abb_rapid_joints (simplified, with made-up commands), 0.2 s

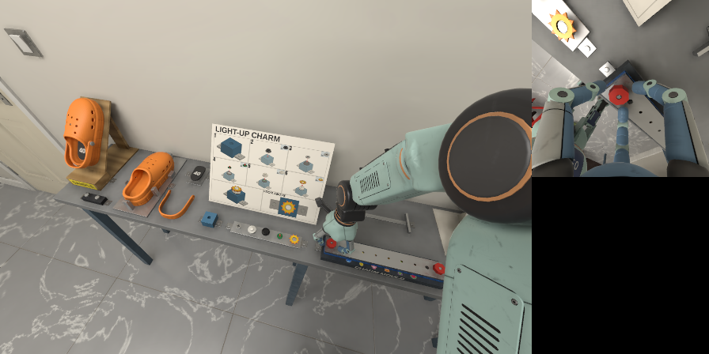R joints -14 29 118 -4 25 88, 400 106 61, 1 0 -100, 34 -94 0, 44, tips 0 -31 146, 24 14 146, -24 20 146. Torso joints 283. Base. Camera 47 230 730, 63 17 -76, 26 -97 0
MoveAbsJ [-14.1,29.0,118.4,-4.4,24.9,87.9], v10, fine, tool0;
g_MoveTo 44.3;
Set_thumb [0.0,-31.4,146.1];
Set_index [24.3,13.9,145.5];
Set_middle [-24.2,19.6,145.9];
Set_torso [282.5];
Set_base [0.0,0.0,0.0];

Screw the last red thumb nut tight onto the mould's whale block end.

g_MoveTo 50.9;
Set_thumb [0.0,-33.1,146.4];
Set_index [29.2,16.9,146.5];
Set_middle [-28.1,17.2,146.8];
Set_base [0.1,-0.2,0.0];
